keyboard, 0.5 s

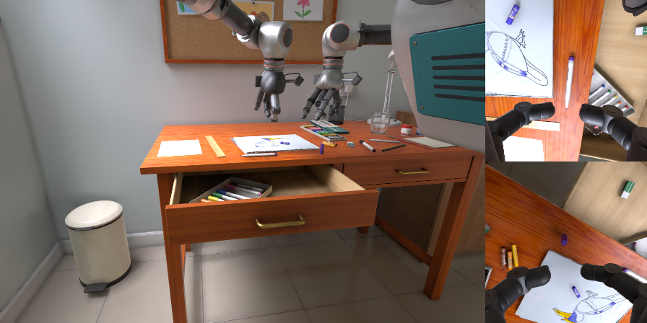R 276 134 851, 0 100 0, -72 0 -70, 29, tips 0 -25 129, 23 102 129, 0 22 131, -23 102 129. L 86 136 819, -3 99 15, 16 15 -98, 24, tips 0 23 129, 23 -100 132, 0 -19 131, -23 -100 132. Base. Camera 1013, 0 32 95, 100 0 0

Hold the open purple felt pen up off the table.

R> f5 s1 x1 L> d1 f16 w1 e1 x4 thumb 0 -1 -1 index 0 -1 -1 ring 0 -1 -1
